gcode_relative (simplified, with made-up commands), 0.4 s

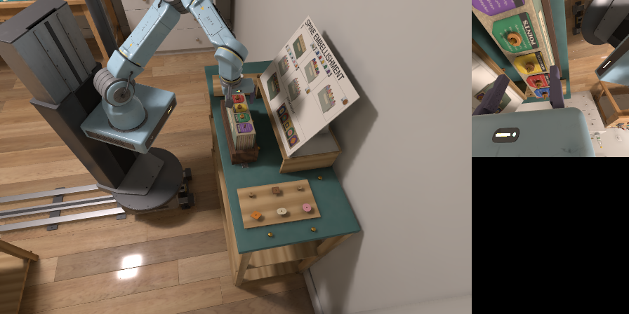R 506 43 997, 0 0 -100, -88 -47 0, 72. Base. Camera 708 -609 1670, -14 54 -83, 95 30 4

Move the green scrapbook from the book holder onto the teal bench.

G91 G1 X0.0 Y0.0 Z-13.2
